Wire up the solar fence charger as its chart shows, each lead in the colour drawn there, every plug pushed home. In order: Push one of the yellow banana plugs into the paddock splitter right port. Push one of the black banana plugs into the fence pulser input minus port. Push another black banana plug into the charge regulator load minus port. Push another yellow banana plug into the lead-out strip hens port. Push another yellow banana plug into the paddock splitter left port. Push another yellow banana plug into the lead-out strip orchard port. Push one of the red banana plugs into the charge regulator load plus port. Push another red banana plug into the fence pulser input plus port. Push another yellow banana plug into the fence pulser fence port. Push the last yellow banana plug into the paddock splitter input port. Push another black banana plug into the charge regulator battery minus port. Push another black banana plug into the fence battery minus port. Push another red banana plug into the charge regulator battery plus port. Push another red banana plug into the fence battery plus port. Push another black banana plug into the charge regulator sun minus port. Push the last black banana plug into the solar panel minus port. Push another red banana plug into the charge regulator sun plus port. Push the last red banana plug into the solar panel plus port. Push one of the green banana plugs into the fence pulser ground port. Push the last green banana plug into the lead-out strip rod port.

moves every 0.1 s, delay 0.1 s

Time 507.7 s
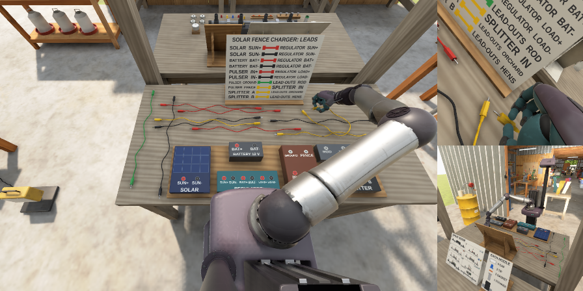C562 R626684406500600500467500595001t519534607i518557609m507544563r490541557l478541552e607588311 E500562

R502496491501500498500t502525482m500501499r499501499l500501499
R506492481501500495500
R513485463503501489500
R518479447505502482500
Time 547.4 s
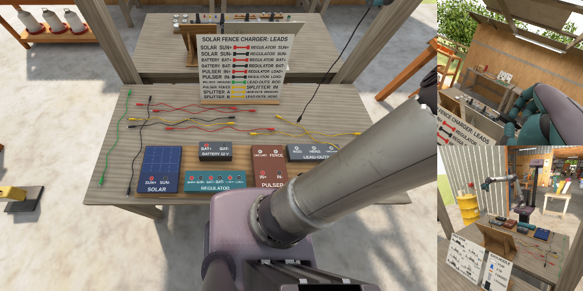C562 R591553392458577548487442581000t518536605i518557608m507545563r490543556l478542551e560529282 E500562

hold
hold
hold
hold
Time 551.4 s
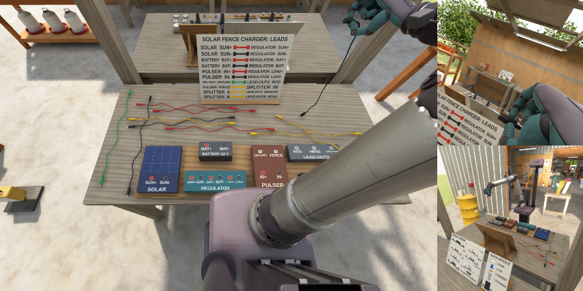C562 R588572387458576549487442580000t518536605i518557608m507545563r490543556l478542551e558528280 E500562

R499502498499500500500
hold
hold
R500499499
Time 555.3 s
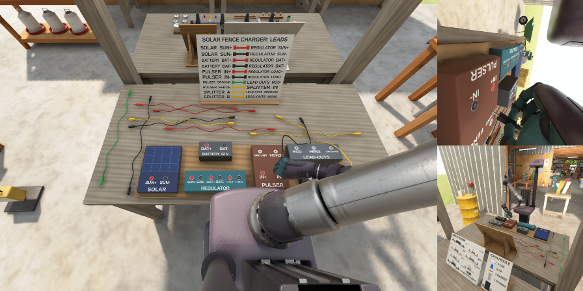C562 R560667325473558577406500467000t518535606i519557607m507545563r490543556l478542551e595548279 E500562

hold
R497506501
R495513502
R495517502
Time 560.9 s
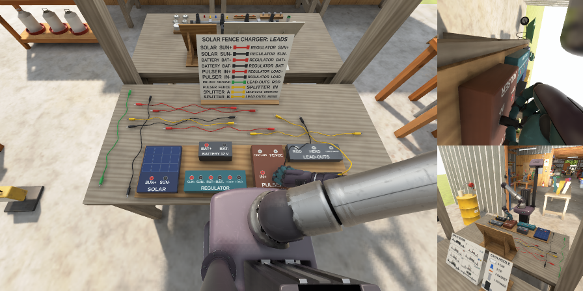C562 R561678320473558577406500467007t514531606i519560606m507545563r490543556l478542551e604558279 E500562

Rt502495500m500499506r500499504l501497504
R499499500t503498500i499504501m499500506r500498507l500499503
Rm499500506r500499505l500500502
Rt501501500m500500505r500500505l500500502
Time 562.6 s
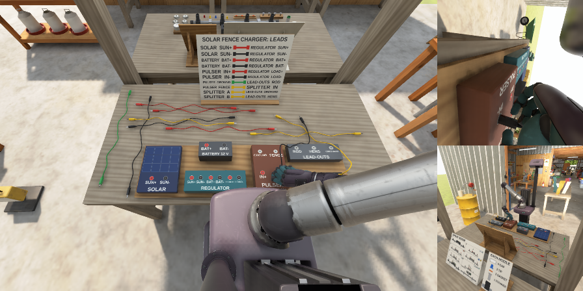C562 R561678321473557577406500467013t517527606i517567607m506543575r490540567l478539559e604558279 E500562

R502492492
R503483488
R504473487
R503459490498505502500
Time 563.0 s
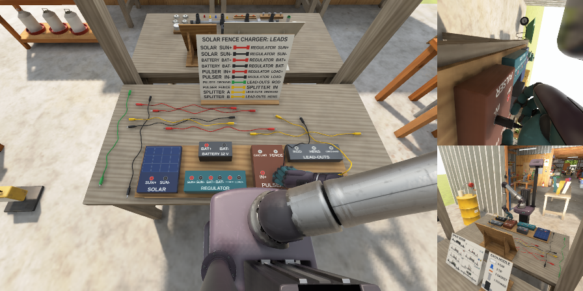C562 R562674318473558577406500467014t517527606i517567607m506544575r490540566l478539559e600553277 E500562

R503445495494514507500
R507443508491523512500
R517453526489530517500
R525469540489533520500e484488498
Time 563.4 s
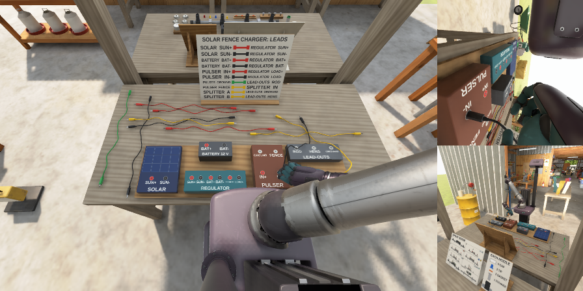C562 R565657318481561577402490484014t517527606i517567607m506544575r490540566l478539559e584539274 E500562

R529482546491535522500
R529490545493536522500
R527495541495537522500
R525497539497538522500
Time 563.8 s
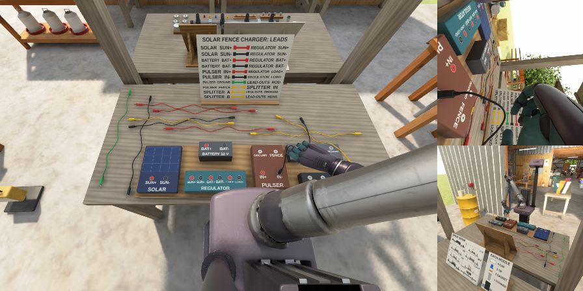C562 R574651332496567574409467525014t517527606i517567607m506544575r490540566l478539559e584539275 E500562

R523499537499539521500
R522499536500539519500
R521499535500539517500
R519499533500539515500e505505506
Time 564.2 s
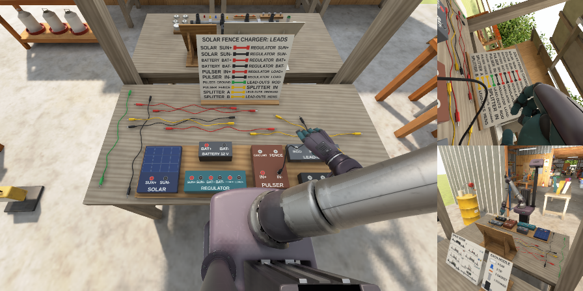C562 R583650345512569571439449560014t517527606i517567607m506544575r490540566l478539559e588542276 E500562

R518500531500537512500
R517501528499535510500
R516502527497533509500
R515502527496531509500
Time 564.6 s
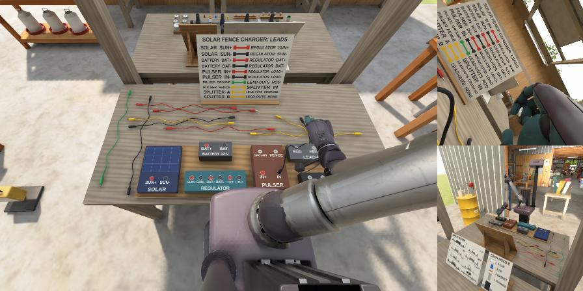C562 R591650355530573562477443579014t517527606i517567607m506544575r490540566l478539559e587542281 E500562

R514502526495530508500
R514502526494530508500
R515503526493530509500
R516504527493529510500
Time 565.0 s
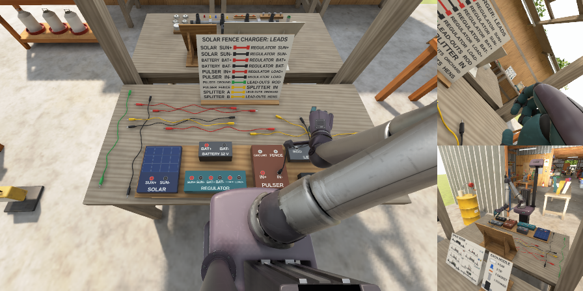C562 R597651364541580544511447584014t517527606i517567607m506544575r490540566l478539559e581540290 E500562

R516505528492529512500
R516507528492529513500e482500527
R516510529493529515500
R517514529493529516500
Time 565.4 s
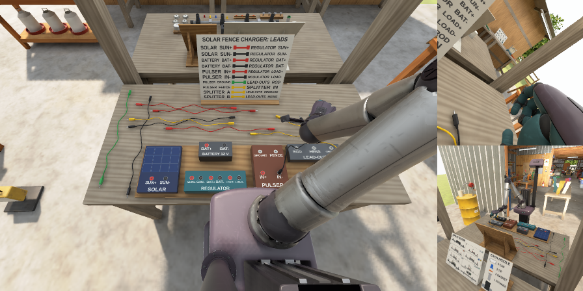C562 R604653372541588523546458579014t517527606i517567607m506544575r490540566l478539559e575540299 E500562

R518519530494530518500
R518528529495531520500e505524536
R517540527497533522500e517535538
R515551520498532522500e524543536
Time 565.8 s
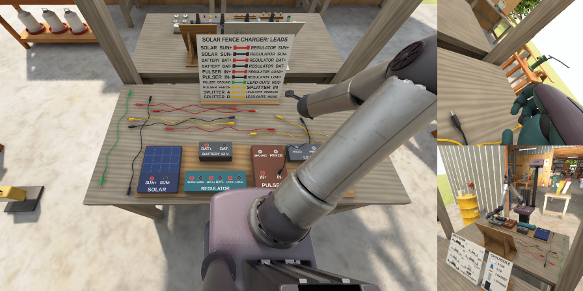C562 R610661381526596505578476558014t517527606i517567607m506544575r490540566l478539559e577547311 E500562

R510556511500530520500e526546532
R505551504501524516500
R502539500501517511500
R501524499501511507500
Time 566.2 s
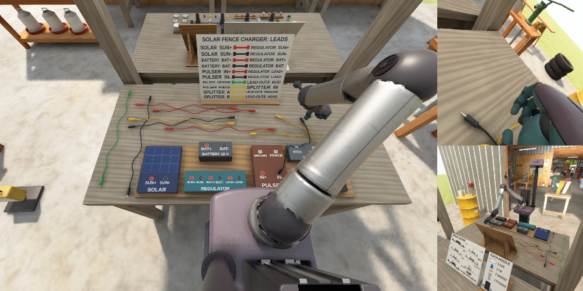C562 R612679385504600499596496529014t517527606i517567607m506544575r490540566l478539559e584561319 E500562

hold
hold
hold
hold
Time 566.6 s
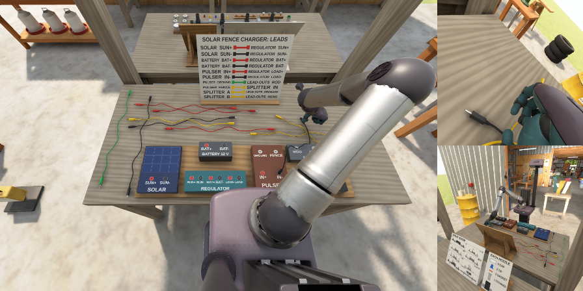C562 R612684385500600500597500523014t517527606i517567607m506544575r490540566l478539559e585563320 E500562

R499503503
R498507508500499500500
R497516515500498500500
R496523520500497500500
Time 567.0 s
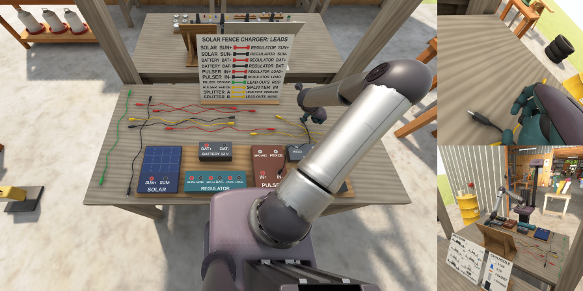C562 R612686388500600500597500523014t517527606i517567607m506544575r490540566l478539559e586566323 E500562

R496530518
R497531512
R498526505501499499500
R499517502
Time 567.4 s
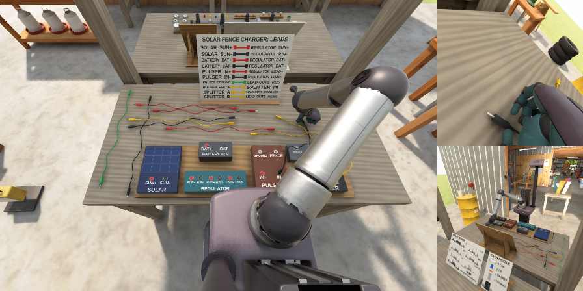C562 R611696393500600499597500526014t517527606i517567607m506544575r490540566l478539559e586575328 E500562

R499509500
R499503499500500500500
R499501499
Ri500500501
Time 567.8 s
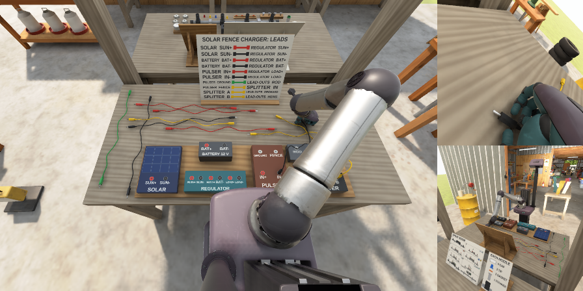C562 R611698393500600500597500526013t517527606i518567607m506544575r490540566l478539559e586576330 E500562

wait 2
Rt501505500i500496501
hold
Ri500496500
Ri501496500
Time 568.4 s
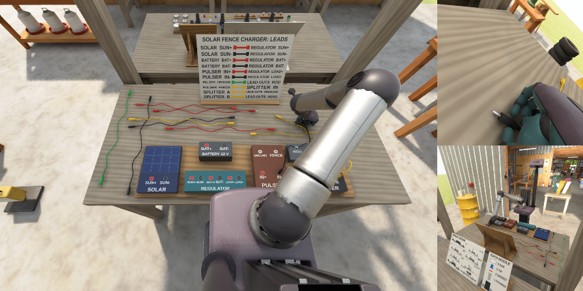C562 R611698393500600500597500526008t518531606i518563607m506544575r490540566l478539559e586576330 E500562

Rt500501500i501496500
Rt499498501i500496501
Rt500497500i500496501
Ri500496501
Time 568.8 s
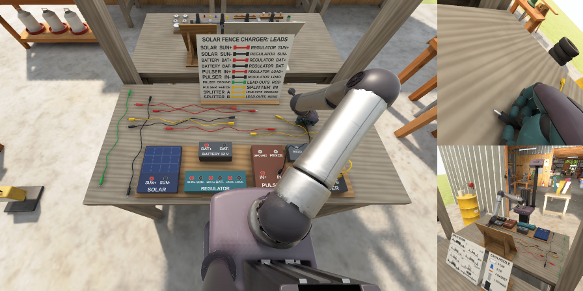C562 R611698394500600500597500526005t517531606i518559607m506544575r490540566l478539559e586576330 E500562

Rt500498500i500496500
Ri501495500
hold
Rt500505498i500497498m500500499
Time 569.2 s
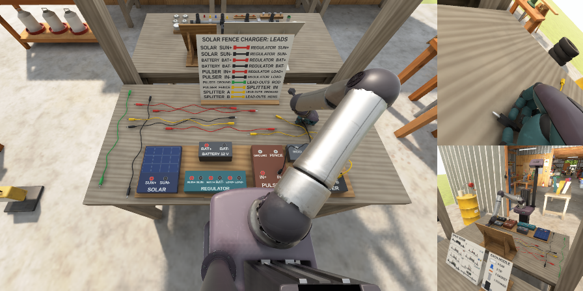C562 R611698394500600500597500526006t518529606i519555607m506544575r490540566l478539559e586576330 E500562

Rt501516494i502490493m500500497r500500497l501501498
Rt503523488i504482487
R499497498t503523486i505480485m500500497r500500497l501500497
R500492499t503523486i505478484m500500497r500500497l500500498
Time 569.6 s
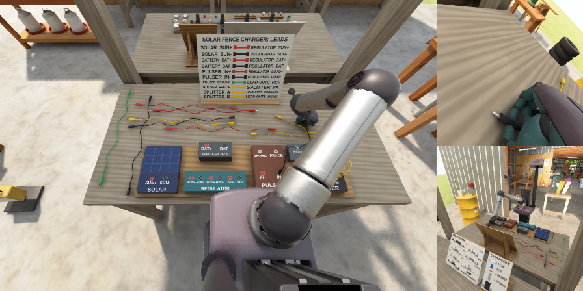C562 R611698393500600500597500526001t518533605i519555607m507544572r490540564l479540558e586576330 E500562

R500483499i505477483m500500497r500500497l500500498
R500473499m500500497r500500497l500500498
R499469498i506476481m500500497r500500497l501501498
R500472499
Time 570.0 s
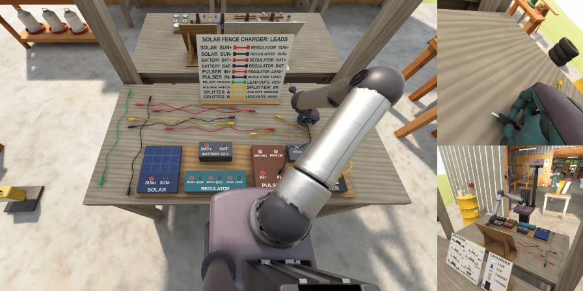C562 R611692393500600500597500526000t518535606i519555609m507544568r490540560l479540555e585571327 E500562

R500480499i506476480m500500497r500501498l500501498
hold
Rt503522485m500500497r500501498l500500498
hold
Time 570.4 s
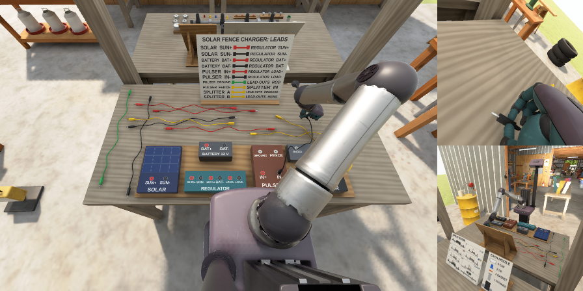C562 R611686393500600500597500526000t518535606i519555609m507544565r490541558l479541552e585568325 E500562

R499499499
Rm500501499r499501499l500501499
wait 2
R494493499i506476479r500502499
R486485498498499499500
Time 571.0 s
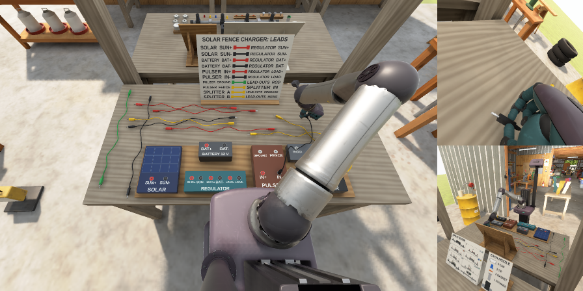C562 R611686393500600500597500526001t518535606i519555609m507545562r490542556l478542551e585568325 E500562

R470473496496497499500
R455464495494496498500
R441463493493495498500
R432468493491493497500
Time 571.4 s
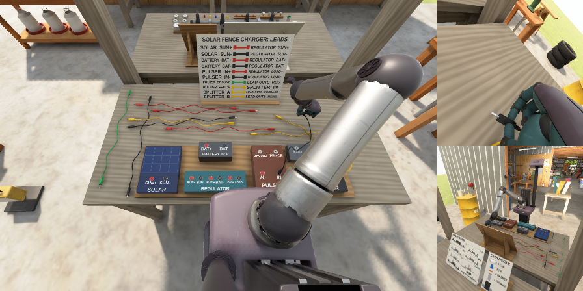C562 R600677392502600495596500529001t518535606i519555609m507545562r490543555l478542551e578560323 E500562

R426477492489492496500
R423485491487491495500
R421491488485490494500
R422495484483489493500
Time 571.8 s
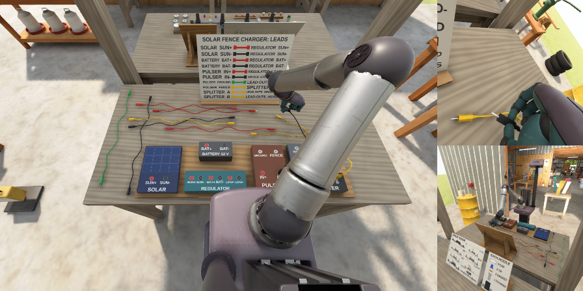C562 R576670390507598483593500538001t518535606i519555609m507545562r490543555l478542551e567556327 E500562

R426497474482487491500
R432497463482486490500
R441497450482486489500
R449495441482486489500
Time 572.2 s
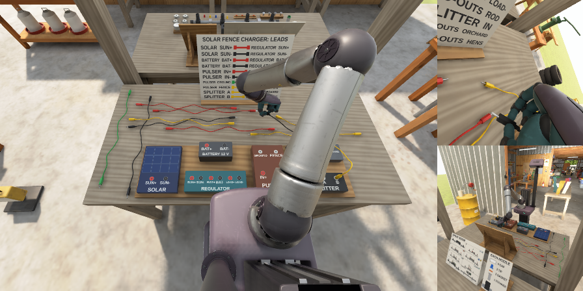C562 R551668380521591466586499552001t518535606i519555609m507545562r490543555l478542551e554556332 E500562

R459495434483487488500
R467494429484487488500e473497501
R474494426486488489500e475497500
R478493424487490489500e475497500
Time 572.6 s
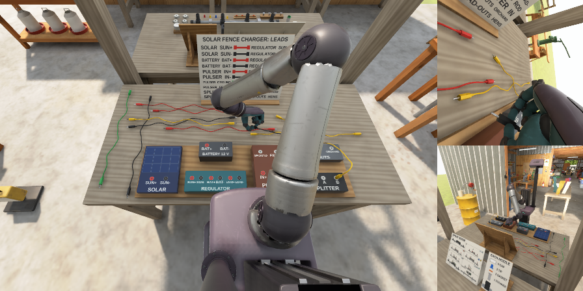C562 R538666358540579454576499565001t518535606i519555609m507545562r490543555l478542551e544554333 E500562

R481493423489491490500t503521486i506476478e473498500
R482493423491492491500
R482494423492493492500
R484496426494495493500
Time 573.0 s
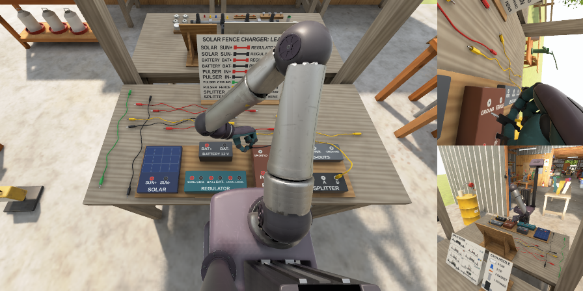C562 R531663332554568450568499573001t518535606i519555609m507545562r490543555l478542551e534554333 E500562

R486505437495497495500
R490515452497498497500
R494521470
R498521485
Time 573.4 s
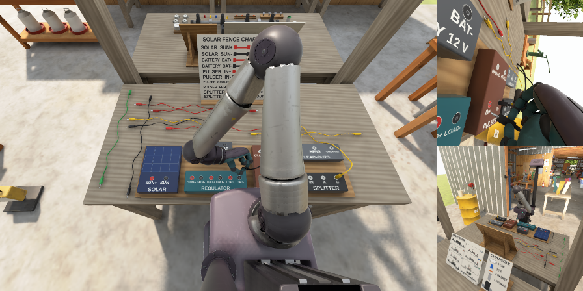C562 R526665312560562450564499576001t518535606i519555609m507545562r490543555l478542551e523559336 E500562

hold
R501507498
hold
hold
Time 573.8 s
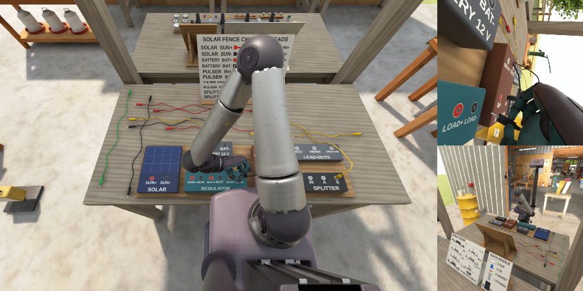C562 R526670310560562449565499576001t518535606i519555609m507545562r490543555l478542551e521563338 E500562

hold
hold
hold
hold
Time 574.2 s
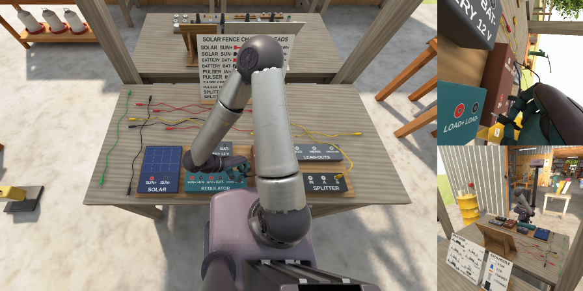C562 R526670310560562449565500576001t518535606i519555609m507545562r490543555l478542551e521563338 E500562

R502499499
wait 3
R503506498
R505512498
R506516498
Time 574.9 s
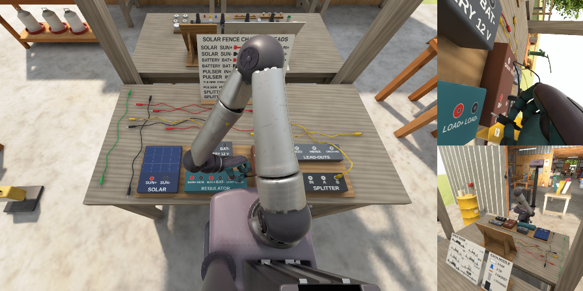C562 R526671310560562449565500576001t518535606i519555609m507545562r490543555l478542551e520564339 E500562

R505517499
R503514499
R502511499
R501506499
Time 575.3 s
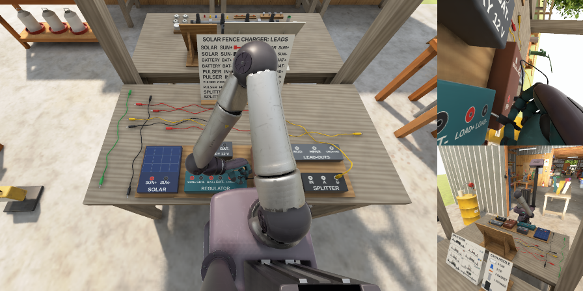C562 R527676309560562449565500576001t518535606i519555609m507545562r490543555l478542551e519569341 E500562

R501504499
hold
Rt503521487i506476477
hold
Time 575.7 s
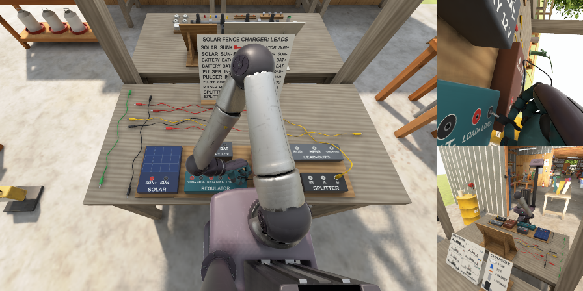C562 R528678309560562449565500576001t518535606i519555609m507545562r490543555l478542551e518570342 E500562

hold
R500500500
R499500501
R497500501
R496500500
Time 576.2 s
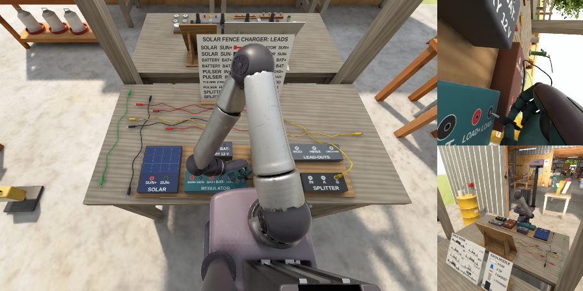C562 R527677310560562449565500576001t517535606i519555608m507545562r490543555l478542551e518569342 E500562

R495500499
R495500499
R494500501
R493501504
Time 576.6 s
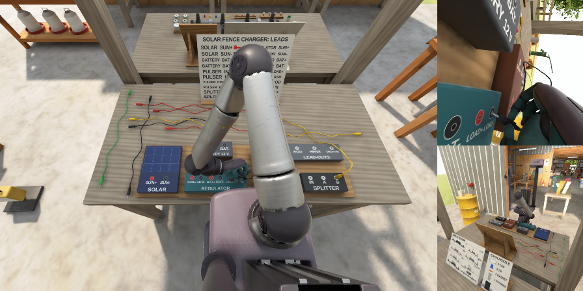C562 R526677310560562449565499576001t518534606i519555608m507545562r490543555l478542551e517570342 E500562

R493501506
R493502507
R493503507
R493503507500500501500
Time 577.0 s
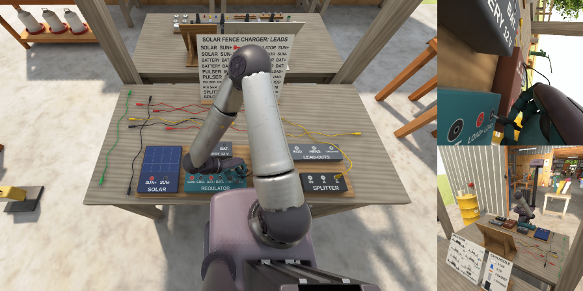C562 R524677312560561449565499576001t517534607i519555608m507545562r490543555l478542551e516570342 E500562

R494503505
hold
hold
Rt506526481i506475481
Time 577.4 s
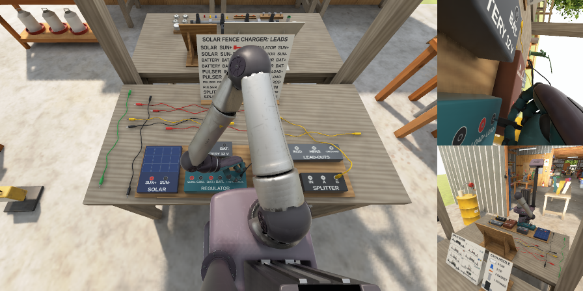C562 R523678313560561449565500576002t515534608i519555608m507545562r490543555l478542551e516571342 E500562

hold
hold
hold
hold
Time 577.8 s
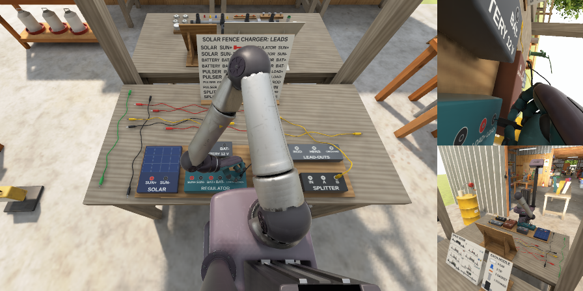C562 R523678313560561449565500576002t515534608i518555609m507545562r490543555l478542551e516571342 E500562

hold
hold
hold
R496501501
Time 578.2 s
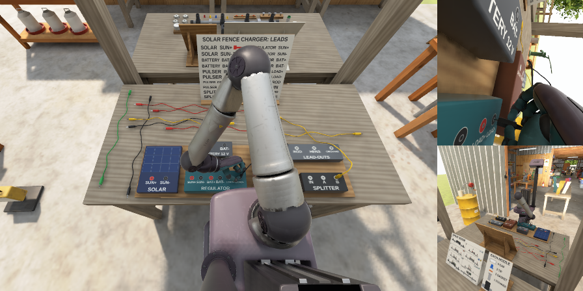C562 R523678313560561449565500576001t515534608i518555609m507545562r490543555l478542551e516571342 E500562

R495502502
R496503501
R498504499t506527480i507473478
R499506498
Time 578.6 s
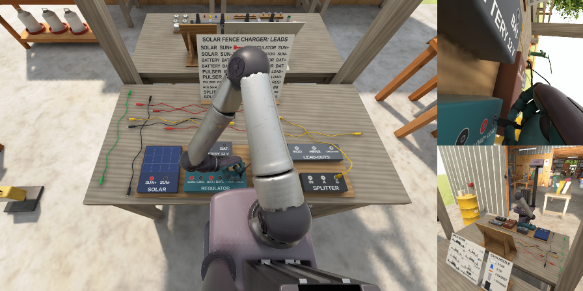C562 R522678313561561449565499576001t515534608i518555610m507545562r490543555l478542551e516571342 E500562

R500507498
R500509499
R500509499
R500510498
